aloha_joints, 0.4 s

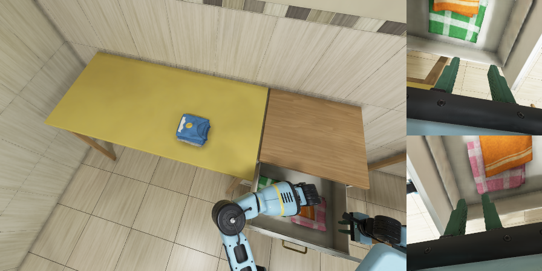R joints 122 33 -82 112 -88 93 -12, 465 -104 856, -2 7 -100, 100 0 -2, 25. L joints 145 39 -106 107 104 -85 -25, 496 178 889, -1 4 -100, -100 0 1, 46. Torso joints 301. Base. Camera 308 508 1787, 41 13 -90, 29 -96 -1
[2.524, 0.674, -1.843, 1.871, 1.819, -1.487, -0.431, 0.42, 2.123, 0.584, -1.439, 1.947, -1.530, 1.619, -0.207, 0.23, 0.301, 0.000, 0.000, 0.000]

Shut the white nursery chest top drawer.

[2.614, 0.776, -1.801, 1.912, 1.913, -1.560, -0.477, 0.42, 2.165, 0.559, -1.427, 2.004, -1.417, 1.717, -0.109, 0.18, 0.301, 0.000, 0.000, 0.000]
